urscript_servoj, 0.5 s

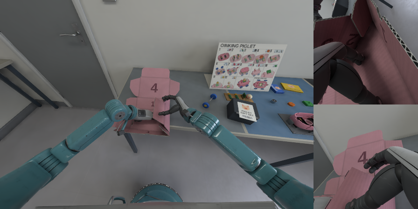R joints 25 31 -38 120 14 -40 91, 514 -39 872, 24 85 -47, 97 -24 7, 81, tips 16 -2 124, 22 95 126, 4 95 125. L joints 40 27 -47 108 43 -63 -38, 498 54 773, 39 4 -92, -13 99 -1, 96, tips 15 13 123, 21 -108 123, 5 -106 125. Torso joints 234. Base. Camera 174 -1 1284, 65 -1 -76, -2 -100 0
servoj([0.4399, 0.5447, -0.6701, 2.0972, 0.2361, -0.7066, 1.5889]) # right
rq_move(39) # right
set_thumb([0.016, -0.002, 0.124]) # right
set_index([0.022, 0.095, 0.126]) # right
set_middle([0.004, 0.095, 0.125]) # right
servoj([0.7056, 0.4640, -0.8182, 1.8814, 0.7534, -1.1078, -0.6595]) # left
rq_move(0) # left
set_thumb([0.015, 0.013, 0.123]) # left
set_index([0.021, -0.108, 0.123]) # left
set_middle([0.005, -0.106, 0.125]) # left
set_torso([0.234])
set_base([0.000, 0.000, 0.0000])

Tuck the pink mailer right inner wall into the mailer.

servoj([0.6317, 0.9019, -0.7280, 2.0885, 0.7481, -0.6037, 1.3981]) # right
rq_move(41) # right
set_thumb([0.015, -0.001, 0.125]) # right
set_index([0.021, 0.094, 0.126]) # right
set_middle([0.004, 0.094, 0.125]) # right
servoj([0.6838, 0.4653, -0.8195, 1.8645, 0.7561, -1.0788, -0.6637]) # left
rq_move(17) # left
set_thumb([0.030, 0.003, 0.125]) # left
set_index([0.023, -0.112, 0.121]) # left
set_middle([0.004, -0.106, 0.125]) # left
